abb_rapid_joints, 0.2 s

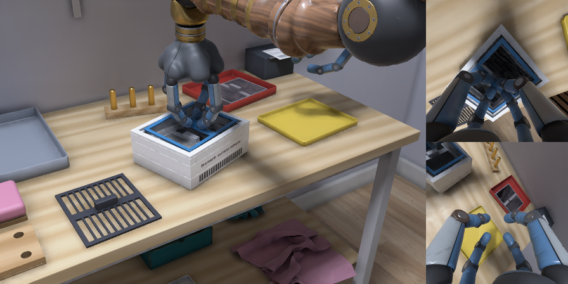R joints 11 -25 -11 118 1 -52 88, 538 -192 181, 66 7 -75, 1 -100 -8, 50, tips 0 -34 179, 35 0 179, 0 35 179, -34 0 179. L joints 8 14 -25 80 8 -89 106, 639 115 100, 5 -5 -100, -2 -100 5, 6, tips 0 12 178, 27 0 178, 0 -14 178, -27 0 178. Torso joints 606. Base. Camera 59 787 544, 53 -69 -49, -79 -62 0
T_ROB_R: MoveAbsJ [10.9,-24.6,-10.9,117.6,1.3,-52.0,88.3], vmax, fine, tool0;
T_ROB_R: g_MoveTo 49.6;
T_ROB_R: Set_thumb [0.0,-34.4,178.8];
T_ROB_R: Set_index [34.7,0.2,178.8];
T_ROB_R: Set_middle [-0.1,34.8,178.6];
T_ROB_R: Set_ring [-34.4,0.0,179.1];
T_ROB_L: MoveAbsJ [8.4,13.9,-25.4,79.8,8.0,-88.7,105.6], vmax, fine, tool0;
T_ROB_L: g_MoveTo 5.5;
T_ROB_L: Set_thumb [0.0,11.6,178.0];
T_ROB_L: Set_index [26.6,0.0,177.6];
T_ROB_L: Set_middle [0.2,-13.6,177.9];
T_ROB_L: Set_ring [-26.6,0.5,177.7];
Set_torso [605.5];
Set_base [0.0,0.0,0.0];

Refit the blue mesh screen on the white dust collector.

T_ROB_R: Set_thumb [0.0,-33.9,178.8];
T_ROB_R: Set_index [34.6,0.2,178.8];
T_ROB_R: Set_middle [-0.1,34.7,178.6];
T_ROB_R: Set_ring [-34.3,0.0,179.1];
T_ROB_L: MoveAbsJ [9.0,12.7,-25.3,81.2,7.3,-88.4,104.9], vmax, fine, tool0;
T_ROB_L: g_MoveTo 0.0;
T_ROB_L: Set_thumb [4.0,-5.4,167.0];
T_ROB_L: Set_index [-0.5,-0.7,162.5];
T_ROB_L: Set_middle [2.2,14.5,157.9];
T_ROB_L: Set_ring [-2.7,0.4,164.0];
Set_base [0.2,0.1,0.0];
